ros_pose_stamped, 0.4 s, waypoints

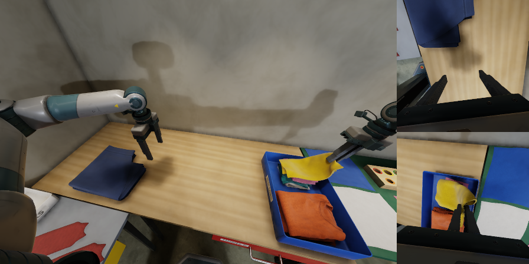R 601 -520 193, 0 20 -98, -2 -98 -20, 11. L 527 288 202, 0 -5 -100, 100 -4 0, 100. Base. Camera 139 13 675, 75 13 -65, 16 -99 0
right_pose: {position: {x: 0.6008, y: -0.5204, z: 0.1932}, orientation: {x: -0.995, y: 0.009, z: -0.001, w: 0.101}}
right_gripper: {position: 0.0113}
left_pose: {position: {x: 0.5270, y: 0.2875, z: 0.2024}, orientation: {x: 0.719, y: 0.694, z: -0.019, w: 0.019}}
left_gripper: {position: 0.0995}
base: {forward: 0.0000, left: 0.0000, turn_left: 0.000}

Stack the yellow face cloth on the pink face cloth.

right_pose: {position: {x: 0.6143, y: -0.4412, z: 0.1816}, orientation: {x: -0.991, y: -0.005, z: 0.000, w: -0.137}}
right_gripper: {position: 0.0070}
left_pose: {position: {x: 0.5270, y: 0.2881, z: 0.2022}, orientation: {x: 0.719, y: 0.694, z: -0.020, w: 0.019}}
base: {forward: 0.0000, left: 0.0001, turn_left: 0.000}
